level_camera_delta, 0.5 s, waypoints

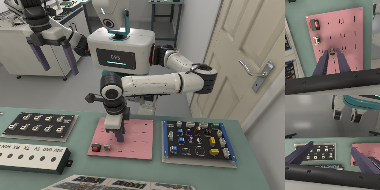R -345 342 524, 0 100 0, 97 0 -25, 128. L -94 531 326, 0 100 0, 8 0 100, 27. Base. Camera 583, -1 69 73, 100 1 0

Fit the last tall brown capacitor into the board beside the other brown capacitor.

R500500500 L500522499500500500500 B500500500
